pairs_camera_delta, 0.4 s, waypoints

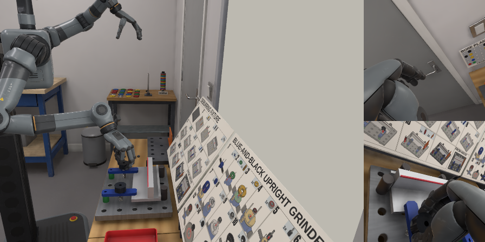R -229 168 1017, -5 95 30, 85 20 -49, 31, tips 17 23 124, 26 69 125, 6 71 125, -14 43 56. L -282 -449 1362, -5 95 32, -91 10 -41, 96, tips 17 13 122, 29 -106 123, 6 -107 125, -18 -107 121. Base. Camera 1412, 4 -95 -32

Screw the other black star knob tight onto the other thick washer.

R: position x=+1 y=+0 z=+1 rotation rx=-1.1 ry=+9.6 rz=+3.3 grip=-15 thumb thumb_x=+1 thumb_y=+10 thumb_z=-2 index index_x=+0 index_y=-5 index_z=-1 middle middle_x=+0 middle_y=-5 middle_z=-2 ring ring_x=+0 ring_y=+0 ring_z=+0 | L: position x=+0 y=+0 z=+0 rotation rx=+0.0 ry=+0.1 rz=-0.1 | base forward=+0 left=+0 turn_left=+0.0
